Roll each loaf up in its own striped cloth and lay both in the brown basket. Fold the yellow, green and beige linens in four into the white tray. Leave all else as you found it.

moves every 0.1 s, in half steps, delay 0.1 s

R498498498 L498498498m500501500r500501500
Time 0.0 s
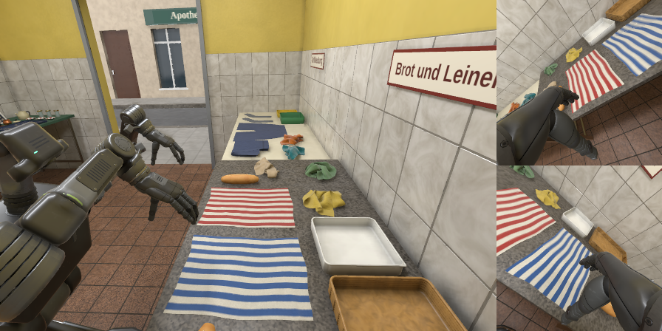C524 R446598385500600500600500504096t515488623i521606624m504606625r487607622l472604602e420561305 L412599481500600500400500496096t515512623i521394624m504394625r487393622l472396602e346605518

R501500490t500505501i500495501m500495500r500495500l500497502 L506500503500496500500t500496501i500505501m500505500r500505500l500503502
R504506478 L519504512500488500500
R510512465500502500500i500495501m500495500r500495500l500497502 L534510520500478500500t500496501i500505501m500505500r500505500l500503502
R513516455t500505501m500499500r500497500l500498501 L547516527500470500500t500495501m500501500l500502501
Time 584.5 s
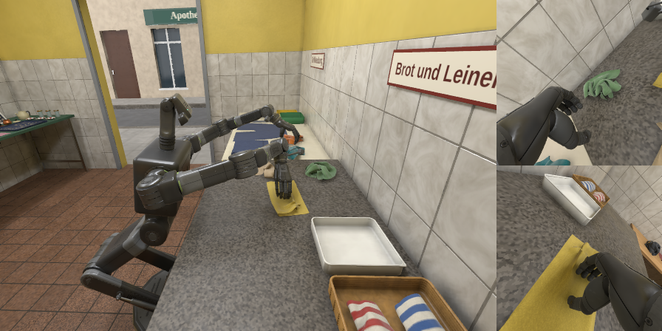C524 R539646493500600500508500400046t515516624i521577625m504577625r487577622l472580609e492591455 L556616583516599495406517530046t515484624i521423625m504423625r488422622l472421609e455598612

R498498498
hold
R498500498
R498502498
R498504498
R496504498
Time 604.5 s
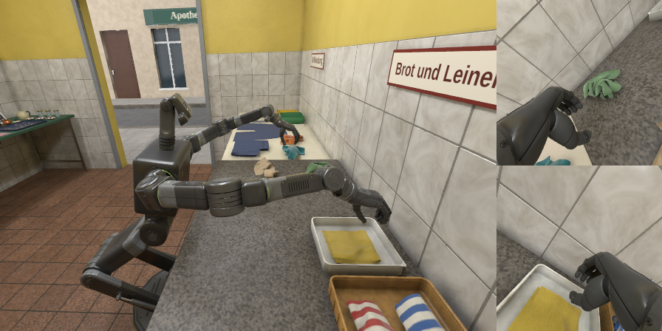C524 R595620413531595504595469497028t515525624i521568625m504568625r487569621l472571609e480584387 L556616583516599495406517530046t515484624i521423625m504423625r488422622l472421609e454598612

R464458520514494500500
R463462524514494500500
R463470524514496502500
R465472524512496501500
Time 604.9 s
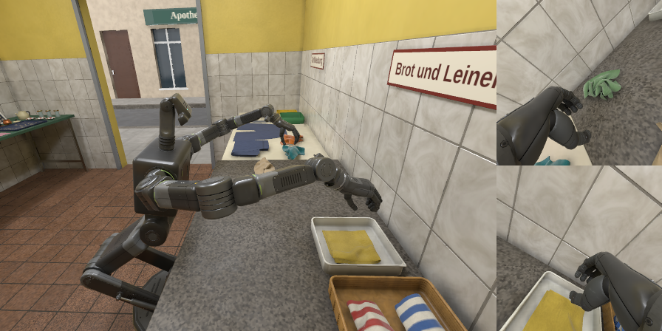C524 R587612418531594515595469497028t515525624i521568625m504568625r487569621l472571609e475581382 L556615583516599495406517530046t515484624i521423625m504423625r488422622l472421609e455598612

R472480519510498499500
R478486514508498499500
R487492505504498500500
hold
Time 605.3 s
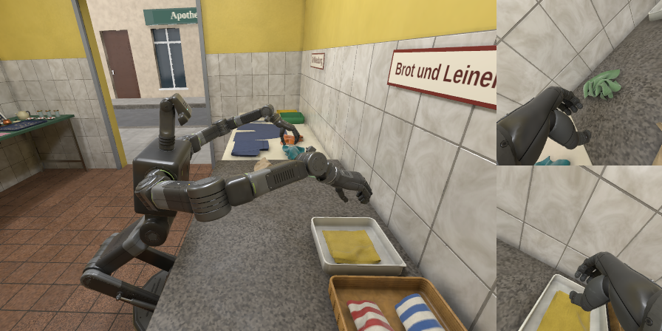C524 R582608422531593521595469497028t515525624i521568625m504568625r487569621l472571609e473581379 L556615583516599495406517530046t515484624i521423625m504423625r488422622l472421609e455598612

hold
hold
R489494511506498503500t500494500i500506500m500506500r500506500l501506500 L506502501498500496500t500497500i500501500m500501500r500503500l500503500
R477492524512496503500t500493500i500507500m500507500r500507500l501507500 L518508502497500494500t500488498i500506499m500503499
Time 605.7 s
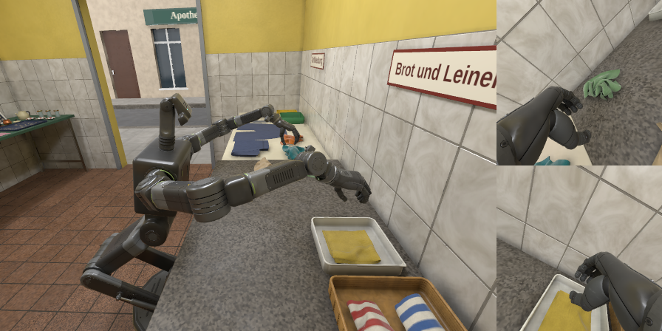C524 R582608422530593522595470497028t515525624i521569625m504568625r487569621l472571609e473581379 L556616583517598495406518530046t515484624i521423625m504423625r488422622l472421609e455599612

R468490537520492504500 L528516503497500490500t500497500i500502500m500501500
R461490544523490507500l500502500 L536522502497500488500t501489498i500506499m500504499
R459492546525490507500e489506487 L540524502496498485500t500504501i500499500m500501500
R459492548525490507500e487504487 L540522500494498483500
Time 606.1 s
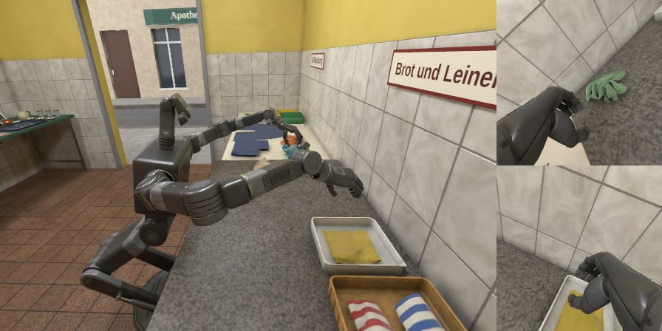C524 R575606431524590537597474499041t515519624i521575625m504575625r487576621l473578609e470582376 L563620584524597492408525529032t516474623i521428625m504426625r488425622l472423609e457602611

R459496546525490507500 L538522502496500483500
R459496548525490507500 L538520500496500483500i500499501
R459506546527490509500 L538526498496498485500
R463506546527490509500 L541524496496498485500
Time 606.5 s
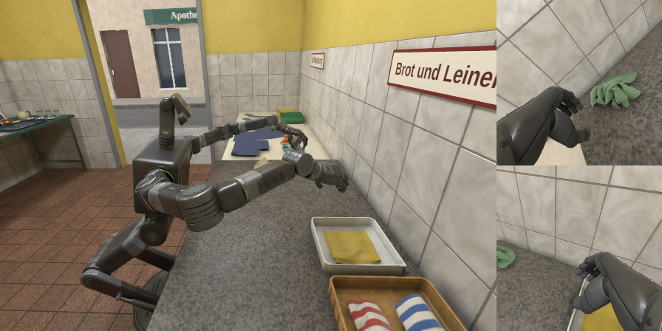C524 R566605442517582554598479501042t515519624i521575625m504575625r487576621l473578609e468584372 L573625584535593489411537527039t515480624i521426625m504426625r488425622l472423609e460606608

R463510544525490509500 L539522494496498485500
R463512544525490509500 L539520490496498483500
R463514542523490509500 L535520490496498485500
R468516537521492508500 L529516489497498488500
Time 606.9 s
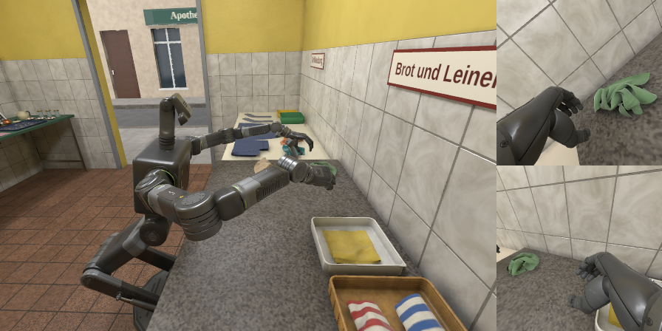C524 R558608452507571570599486505042t515519624i521575625m504575625r487576621l473578609e467589370 L582630583545588486415547525039t515480624i521426626m504426625r488425622l472423609e464611605

R475514527515494506500 L523512490497498490500
R482510520512496503500 L515508492499500492500
L507502495
R496500504502498500500
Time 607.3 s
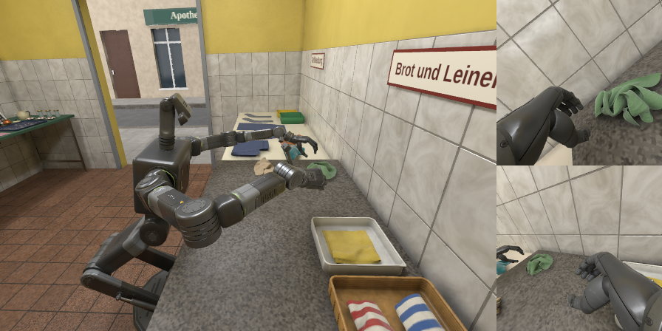C524 R554611458502564577599489507042t515519624i521575625m504575625r487576621l473578609e467592370 L587633581551585485418553524039t515480624i521426626m504426625r488425622l472423609e466614603

L498496500
L498498500
hold
L498506498
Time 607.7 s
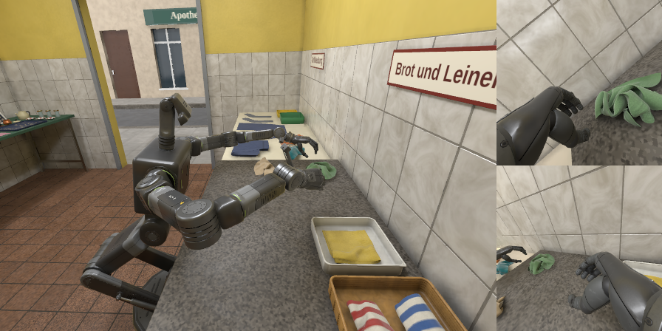C524 R554611458501564577599489508042t515519624i521575625m504575625r487576621l473578609e467592370 L587633581551585485418553524039t515480624i521426626m504426625r488425622l472423609e467614602

L500514496
L503522494
L507526491
L511528489e513508487
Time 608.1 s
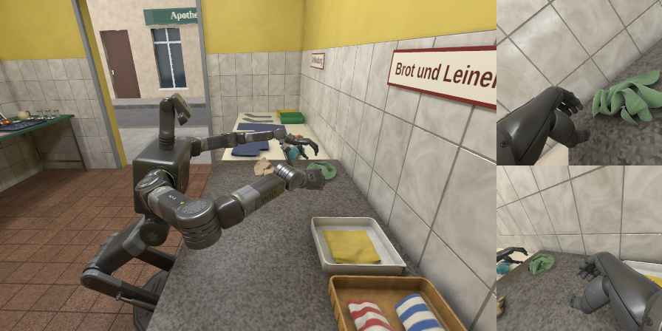C524 R554611458501564577599489508042t515519624i521575625m504575625r487576621l473578609e467592370 L588637580551585485418553524039t515480624i521426626m504426625r488425622l472423609e467616601

Re502496502 L514524485498498498500
L518518486
L522514482
L524510483
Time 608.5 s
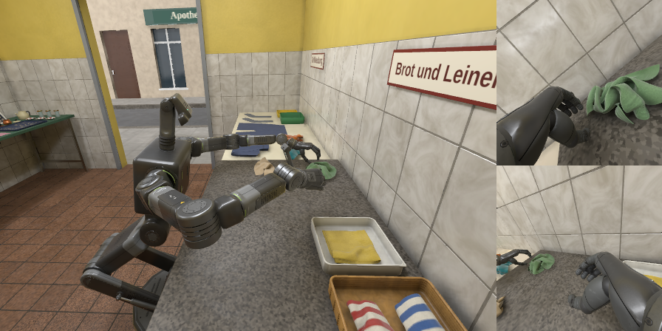C524 R554610458501564577599489508042t515519624i521575625m504575625r487576621l473578609e467592370 L592642578551584485419554523039t515480624i521426626m504426625r488425622l472423609e471618597

L526504483
L526500485
L524498486
L517498490
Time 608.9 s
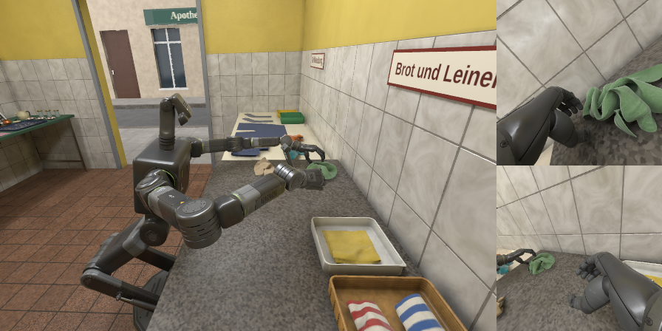C524 R554611458501564577599489508042t515519624i521575625m504575625r487576621l473578609e467592370 L598644574551584485419553523039t515480624i521426626m504426625r488425622l472423609e477618590

L511498493t500501500
L504498496
hold
L498498500
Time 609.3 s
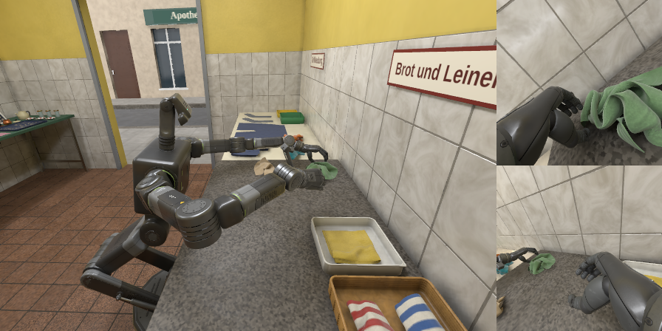C524 R553611458501564577599489508042t515519624i521575625m504575625r487576621l473578609e467592370 L601644573551584485419553523040t515480624i521426626m504426625r488425622l472423609e479618587

hold
Lt500498500i500504499m500502500r500503500l500504500
L500498500t500495500i500506499m500504500r500506500l500506500
L500500500i500505500l500506500
L500498500t500496500i500504500m500504500r500506500l501505500
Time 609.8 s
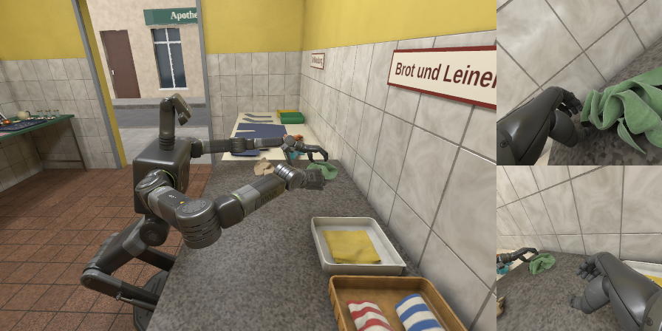C524 R554611458501564577599489508042t515519624i521575625m504575625r487576621l473578609e467592370 L601644573551584485419553523032t515477624i521431625m504429625r488430622l472429609e479618586

L500498498t500496500i500504500m500504500r500506500l501505500
L500498498i500504500m500504500r500506500l500505500
L500500498t500496500i500504500m500504500r500506500l500505500
L502500498t500496500i500504500m500504500r500506500l500505500
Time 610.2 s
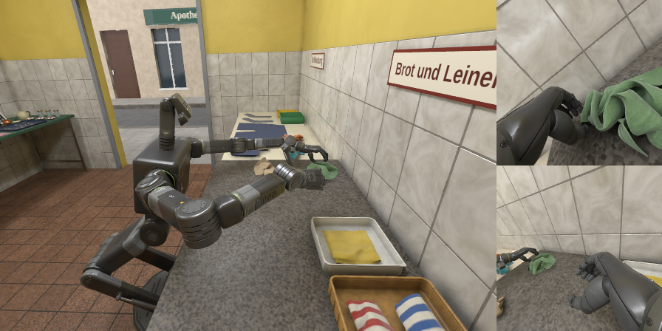C524 R554611458501564577599489508042t515519624i521575625m504575625r487576621l473578609e467592370 L602645573551584485419554523023t515473624i521435625m504434625r488437622l472435609e480619585

L502500498t500496500i500504500m500504500r500506500l500505500
L500498500t500496500i500504500m500504500r500506500l500505500
L500498500t499496500i500504500m500504500r500506500l500505500
L500498498t499496500i500504500m500504500r500506500l500505500
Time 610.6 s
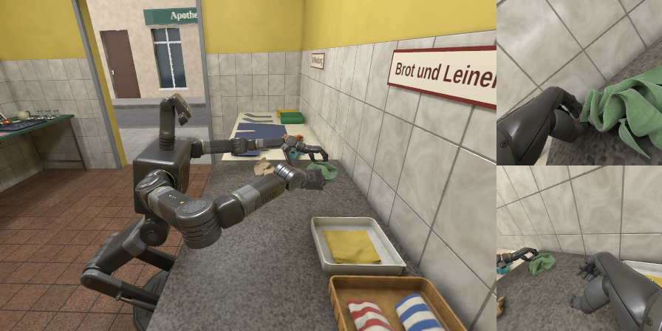C524 R554611458501564577599489508042t515519624i521575625m504575625r487576621l473578609e467592370 L603645573551584485419554523013t515468624i521440625m504439625r487445622l472441609e481619583

L500500498t500496500i500504500m500504500r500506499l500505500
L500500498t500495500i500505500m500504500r500506499l500505500
L500500500t500495500i500505500m500504500l500505500
Lt500495500i500505500m500504500l500505500
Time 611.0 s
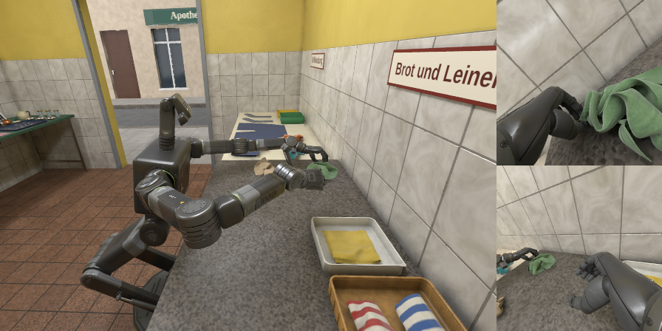C524 R554611458501564577599489508042t515519624i521575625m504575625r487576621l473578609e467592370 L604646573551584485419554523003t515463624i521445626m504444625r487452621l472447609e482619581

Lt500495500i500506500m500504501
L496496498t500495500i500506499m500504500
Lt500493499i500506498m500505500
Lt500492499m500506500
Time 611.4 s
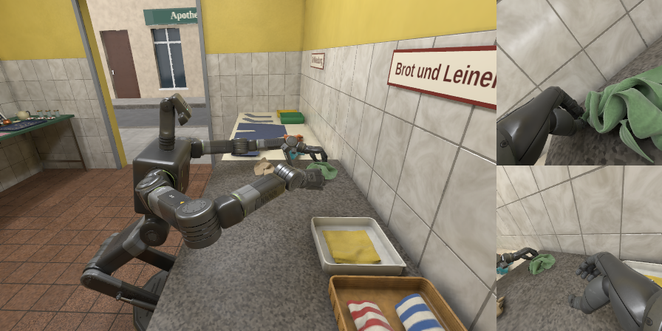C524 R554611458501564577599489508042t515519624i521575625m504575625r487576621l473578609e467592370 L604646573551584485419554523000t515461626i522448626m504448626r487453621l472451609e482618581

Lt500496499i499504499m500501500
Lt502483493i498510496m500504497
Lt504469486i497518493m500507495
Lt506461479i497522489m501510494
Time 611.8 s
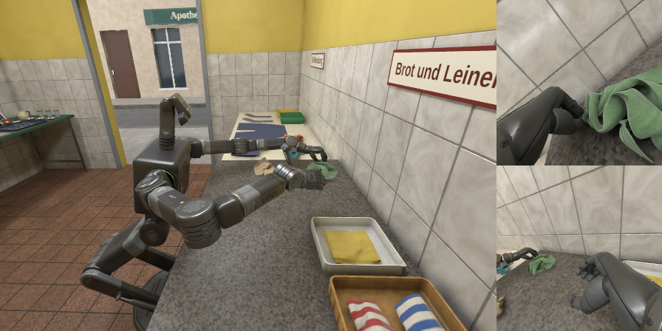C524 R554611458501564577599489508042t515519624i521575625m504575625r487576621l473578609e467592370 L604646573551584485419554523000t514459625i522449626m504450625r487453621l472451609e482618581

hold
Lt506465481i496521490
hold
hold
L496496502
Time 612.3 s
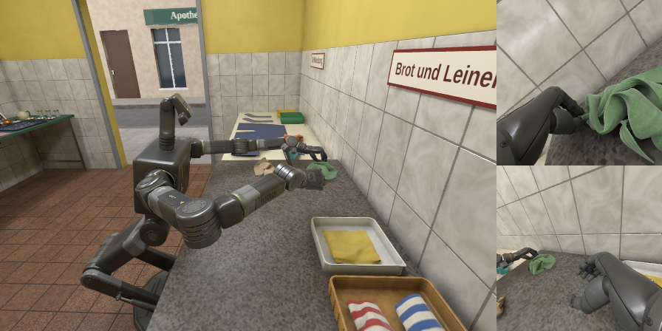C524 R554611458501564577599489508042t515519624i521575625m504575625r487576621l473578609e467592370 L604646573551584485419554523000t513456624i521449626m505450625r487453621l472451609e482618581

hold
hold
hold
L492490501
L486484502
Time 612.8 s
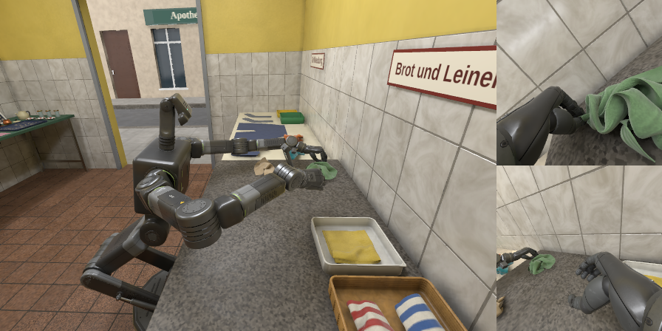C524 R554611458501564577599489508042t515519624i521575625m504575625r487576621l473578609e467592370 L604645573551584485419553523000t513456624i521449626m505450625r487453621l472451609e482618582

L481476504
L477472506
L477470506
L477472506
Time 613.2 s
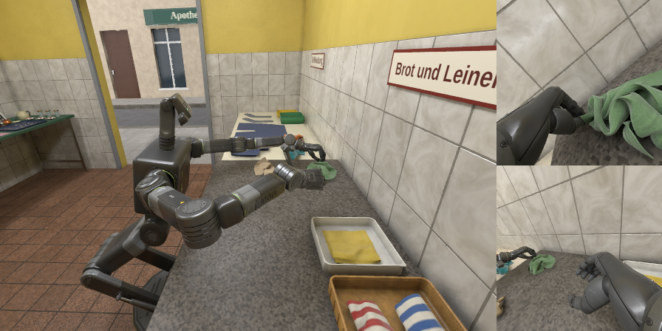C524 R553611458501564577599489508042t515519624i521575625m504575625r487576621l473578609e467592370 L600641574552584485419554523000t513456624i521449626m505450625r487453621l472451609e478617589

L482476502
L486482500
L492490501
hold
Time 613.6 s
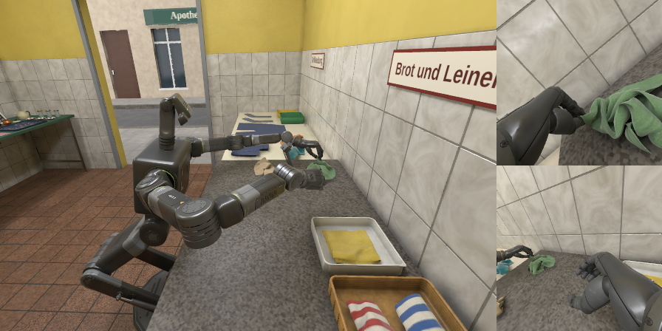C524 R554611458501564577599489508042t515519624i521575625m504575625r487576621l473578609e467592370 L597637575552584485419554523000t513456624i521449626m505450625r487453621l472451609e476615592

hold
hold
L492482497
L487464494
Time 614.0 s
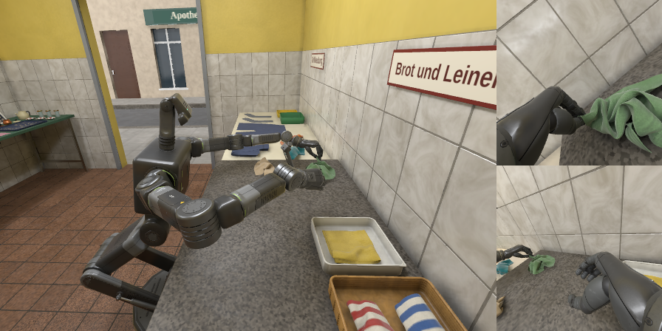C524 R554611458501564577599489508042t515519624i521575625m504575625r487576621l473578609e467592370 L597637575551585485419553523000t513456624i521449626m505450625r487453621l472451609e475615593

L483444492500498500500e492466517
L479436488
L477430485502498500500
L478430483
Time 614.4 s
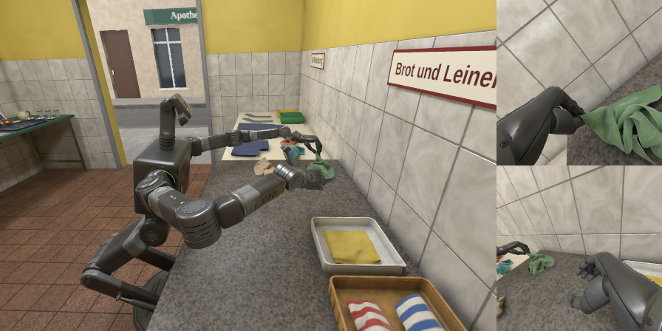C524 R553611458501564577599489508042t515519624i521575625m504575625r487576621l473578609e467592370 L594626573552585486418553522000t513456624i521449626m505450625r487453621l472451609e473608597

L478430483500498500500
L478432481
L480432482500498500500
L480432482500498500500
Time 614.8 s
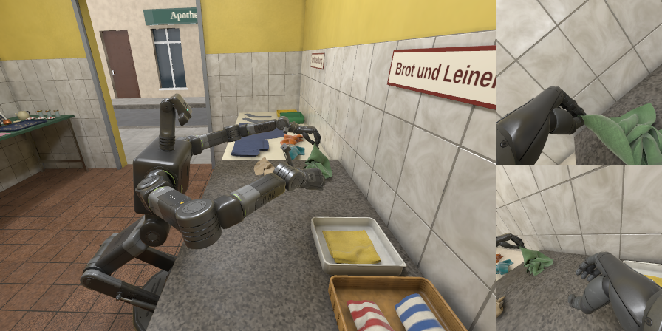C524 R554611458501564577599489508042t515519624i521575625m504575625r487576621l473578609e467592370 L590611569552585487418553521000t513456624i521449626m505450625r487453621l472451609e471601598

L480432480500498498500e496464500
L480432478498496498500
L481432476498496498500
L481436476500496498500
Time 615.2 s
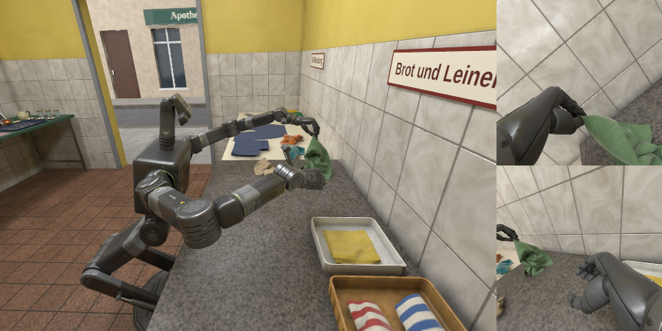C524 R553611458501564577599489508042t515519624i521575625m504575625r487576621l473578609e467592370 L586597565553584488418554519000t514456624i521449626m505450625r487453621l472451609e470594598

L481434474
L481434472500498498500
L481436470498498496500
L479436470498496496500
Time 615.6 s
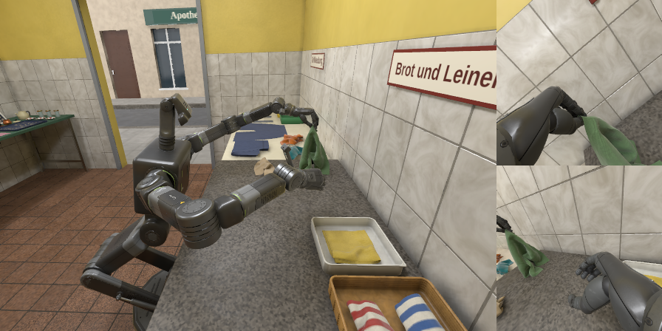C524 R554611458501564577599489508042t515519624i521575625m504575625r487576621l473578609e467592370 L583584560554583489418555517000t514456624i521449626m505450625r487453621l472451609e471588596

L477438467e502468486
L476440465500496498500e502464484
L474444463500496496500e500466486
L472444461
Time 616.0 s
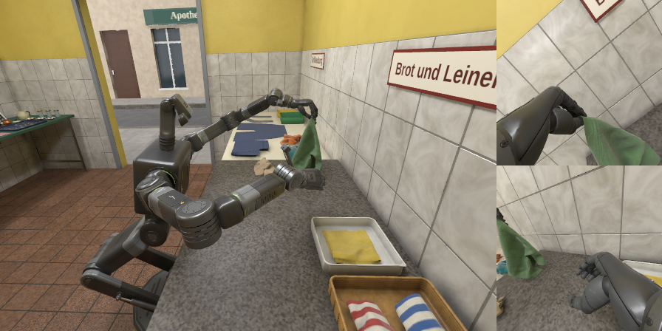C524 R554611458501564577599489508042t515519624i521575625m504575625r487576621l473578609e467592370 L579571552556582490419557515000t514456624i521449626m505450625r487453621l472451609e470581594

L470450461498498498500
L469450456
L469452456500498498500
L467454452500498496500
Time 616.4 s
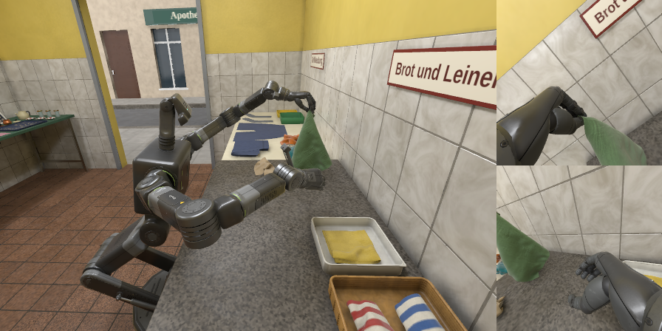C524 R554611458501564577599489508042t515519624i521575625m504575625r487576621l473578609e467592370 L573561544557581491420558513000t514456624i521449626m505450625r487453621l472451609e470576591

L465458452
L465460452i497522489
L463462450498498498500
L463464450
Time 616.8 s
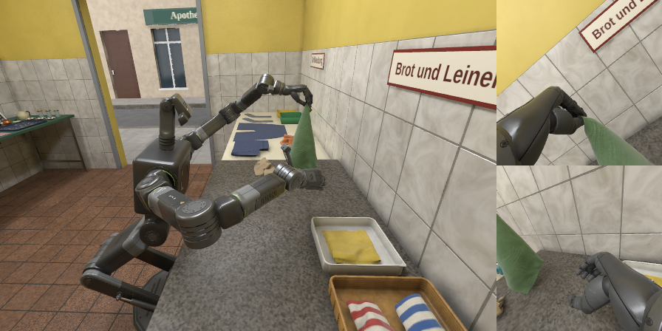C524 R554611458501564577599489508042t515519624i521575625m504575625r487576621l473578609e467592370 L566552533559580491421560512000t514456624i522449626m505450625r487453621l472451609e471570587

L465468452500500496500e496470479
L468474458e496476483
L473480469500498498500
L480484478
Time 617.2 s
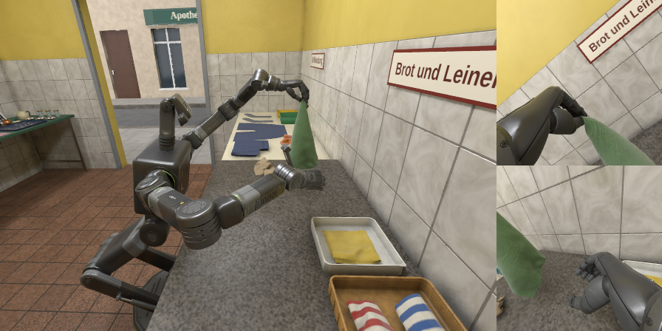C524 R553611458501563577599489508042t515519624i521575625m504575625r487576621l473578609e467592370 L560547523561579492422561512000t514456624i522448626m506450625r487453621l472451609e470565583

L489492489
hold
hold
hold
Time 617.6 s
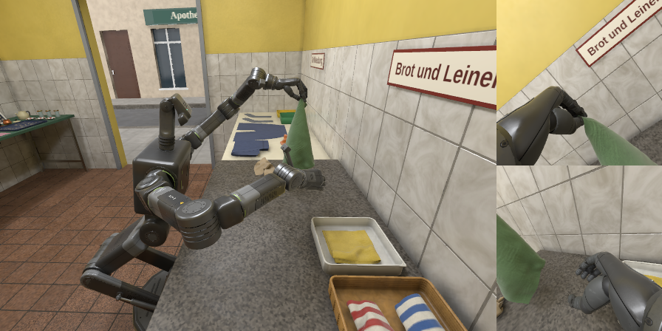C524 R554611458501563577599489508042t515519624i521575625m504575625r487576621l473578609e467592370 L558545521561579492422561511000t514456624i522448626m506450625r487453621l472451609e470564582

hold
hold
L500498504
hold
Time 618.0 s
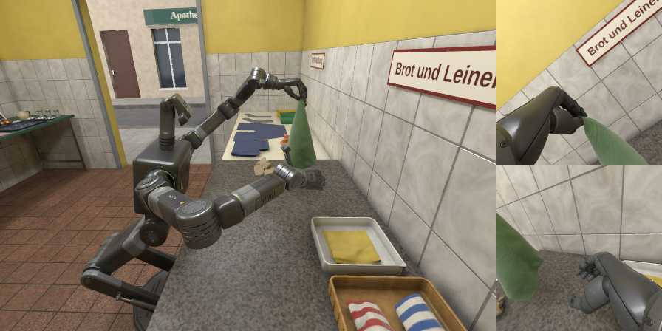C524 R554611458501563577599489508042t515519624i521575625m504575625r487576621l473578609e467592370 L558545521561579492422561511000t514456624i522448626m506450625r487453621l472451609e470565582

hold
hold
hold
hold
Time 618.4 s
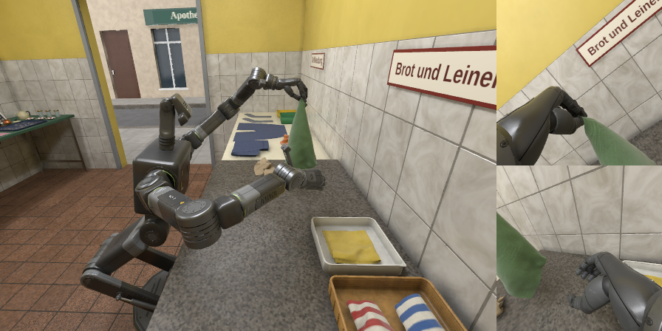C524 R554611458501563577599489508042t515519624i521575625m504575625r487576621l473578609e467592370 L558545521561579492422561511000t514456624i522448626m506450625r487453621l472451609e470565582

hold
hold
hold
hold
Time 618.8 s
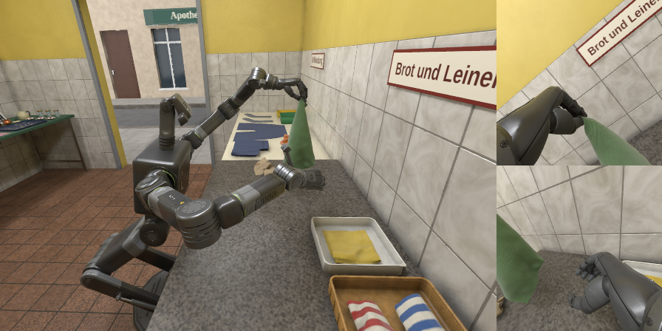C524 R554611458501563577599489508042t515519624i521575625m504575625r487576621l473578609e467592370 L558545521561579492422561511000t514456624i522448626m506450625r487453621l472451609e470565582

hold
hold
hold
hold
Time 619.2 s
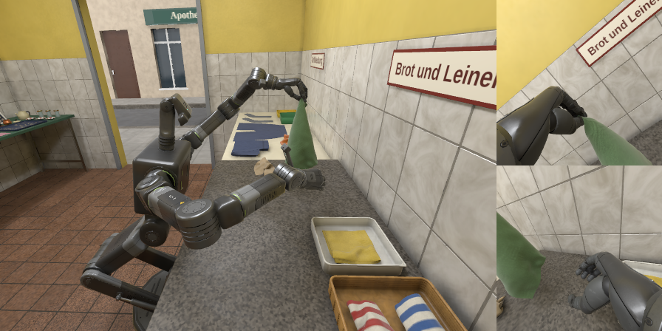C524 R554611458501563577599489508042t515519624i521575625m504575625r487576621l473578609e467592370 L558545521561579492422561511000t514456624i522448626m506450625r487453621l472451609e470565582

hold
hold
hold
hold
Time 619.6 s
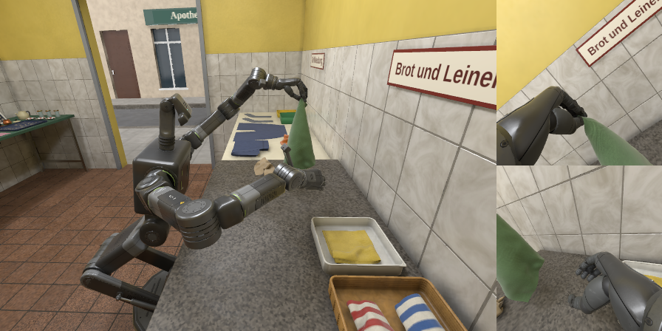C524 R554611458501563577599489508042t515519624i521575625m504575625r487576621l473578609e467592370 L558545521561579492422561511000t514456624i522448626m506450625r487453621l472451609e470565582

hold
hold
hold
hold
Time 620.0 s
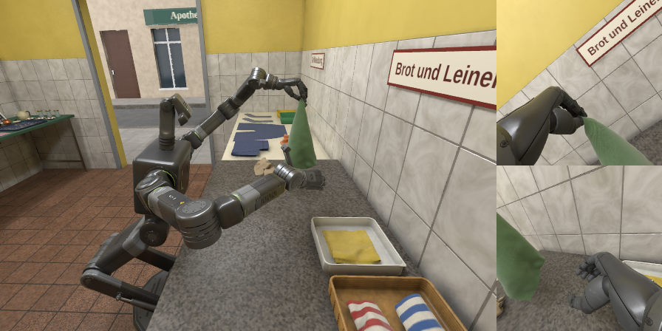C524 R554611458501563577599489508042t515519624i521575625m504575625r487576621l473578609e467592370 L558545521561579492422561511000t514456624i522448626m506450625r487453621l472451609e470565582

hold
hold
hold
hold
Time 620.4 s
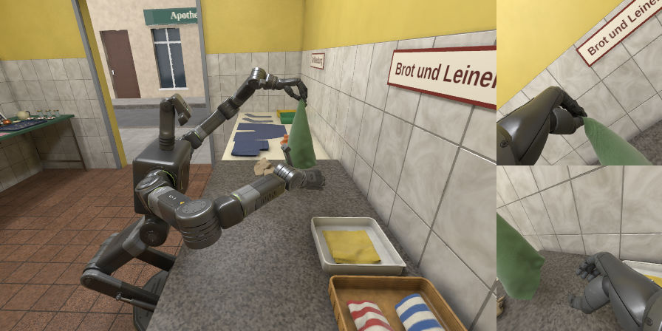C524 R554611458501563577599489508042t515519624i521575625m504575625r487576621l473578609e467592370 L558545521561579492422561511000t514456624i522448626m506450625r487453621l472451609e470565582

hold
hold
hold
hold
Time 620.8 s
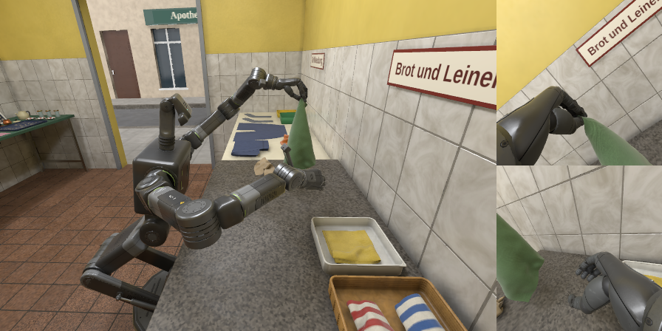C524 R554611458501563577599489508042t515519624i521575625m504575625r487576621l473578609e467592370 L558545521561579492422561511000t514456624i522448626m506450625r487453621l472451609e470565582

hold
hold
hold
hold
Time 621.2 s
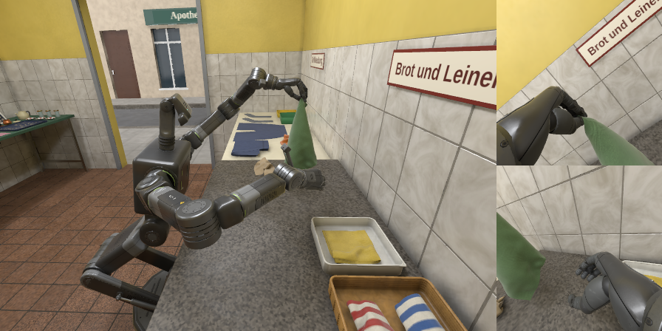C524 R554611458501563577599489508042t515519624i521575625m504575625r487576621l473578609e467592370 L558545521561579492422561511000t514456624i522448626m506450625r487453621l472451609e470565582

hold
hold
hold
hold
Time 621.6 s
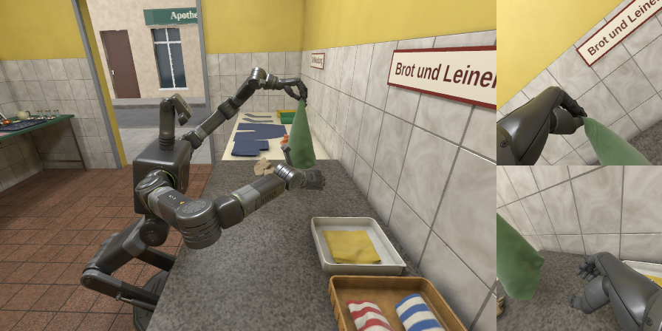C524 R554611458501563577599489508042t515519624i521575625m504575625r487576621l473578609e467592370 L558545521561579492422561511000t514456624i522448626m506450625r487453621l472451609e470565582

hold
hold
hold
hold
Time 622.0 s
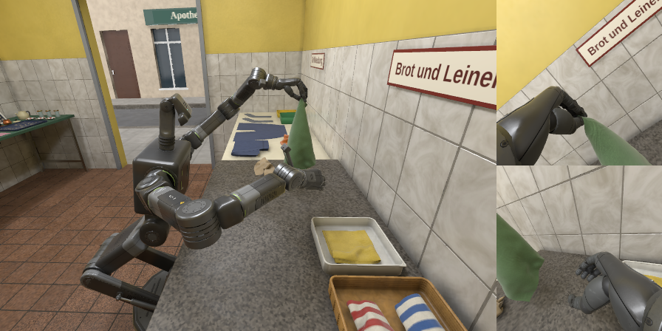C524 R554611458501563577599489508042t515519624i521575625m504575625r487576621l473578609e467592370 L558545521561579492422561511000t514456624i522448626m506450625r487453621l472451609e470565582

hold
hold
hold
hold
